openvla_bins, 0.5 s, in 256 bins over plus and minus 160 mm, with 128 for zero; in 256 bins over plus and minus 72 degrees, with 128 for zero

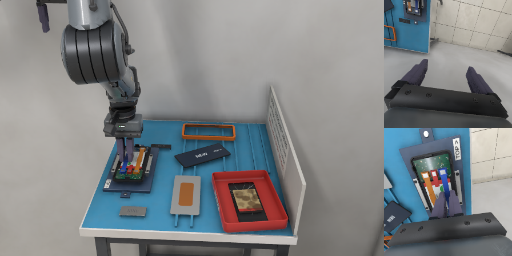R -182 77 1114, -1 87 49, -100 -3 3, 13. L -366 -287 1145, -1 87 49, -100 -3 3, 94. Base. Camera 655, 2 -87 -49

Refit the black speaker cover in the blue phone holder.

128 122 125 128 128 128 75 128 128 128 128 128 128 255 128 128 128
